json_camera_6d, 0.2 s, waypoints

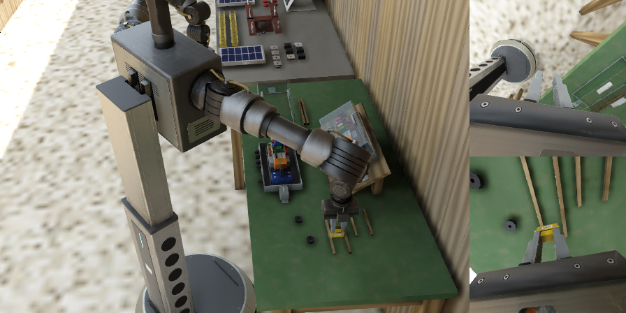R 341 237 1636, 6 76 65, 100 -8 0, 21. L -134 -339 2115, 5 76 65, 85 -37 36, 20. Base. Camera 1329, -5 -76 -65
{"right": {"position": [0.341, 0.237, 1.636], "rotation": [-0.051, -0.648, 0.760, 0.997, -0.076, 0.001], "gripper": 0.021}, "left": {"position": [-0.134, -0.339, 2.115], "rotation": [-0.516, -0.533, 0.671, 0.855, -0.370, 0.363], "gripper": 0.020}, "base": [0.000, 0.000, 0.000]}

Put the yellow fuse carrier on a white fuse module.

{"right": {"position": [0.279, 0.099, 1.742], "rotation": [-0.049, -0.646, 0.762, 0.997, -0.077, -0.001], "gripper": 0.000}, "left": {"position": [-0.132, -0.339, 2.117], "rotation": [-0.523, -0.526, 0.670, 0.850, -0.373, 0.371], "gripper": 0.020}, "base": [0.000, 0.000, 0.000]}
